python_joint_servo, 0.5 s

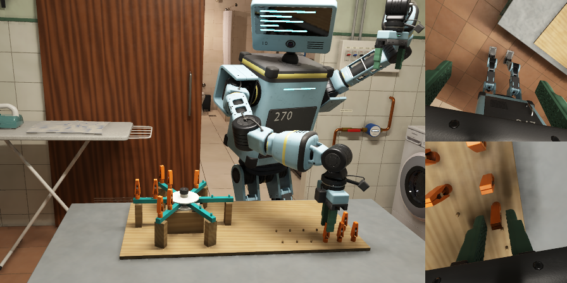R joints 84 28 -70 56 -110 90 -43, 608 -273 929, 0 0 -100, 93 -36 0, 27. L joints 143 28 -85 82 124 -116 63, 404 154 1373, 0 0 -100, 0 -100 0, 110. Torso joints 494. Base. Camera 1293 -1052 1445, -84 47 -27, 47 88 4
right.servo_j([1.475, 0.483, -1.217, 0.982, -1.914, 1.571, -0.750])
right.gripper.move(0.027)
left.servo_j([2.487, 0.495, -1.491, 1.434, 2.163, -2.018, 1.106])
left.gripper.move(0.110)
torso.move(0.494)
base.move(0.000, 0.000, 0.000)

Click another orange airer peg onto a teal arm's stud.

right.servo_j([1.467, 0.479, -1.219, 0.972, -1.917, 1.560, -0.747])
right.gripper.move(0.000)
